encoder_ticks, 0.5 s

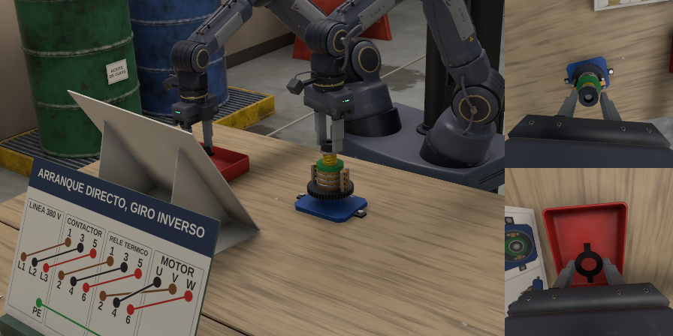R joints 2 42 9 73 -28 70 -87, 568 -213 68, 0 0 -100, -97 -23 0, 53. L joints -58 38 -62 90 14 71 172, 466 137 151, 0 0 -100, -9 -100 1, 43. Torso joints 475. Base. Camera 1456 1233 759, -53 -74 -41, -79 60 -6
2068,2524,2156,2880,1727,2843,1061,53,1386,2481,1344,3074,2207,2857,4008,43,475,0,0,2048

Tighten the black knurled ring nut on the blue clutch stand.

2068,2524,2156,2880,1727,2844,1061,44,1377,2487,1331,3077,2212,2851,3928,28,475,0,0,2048
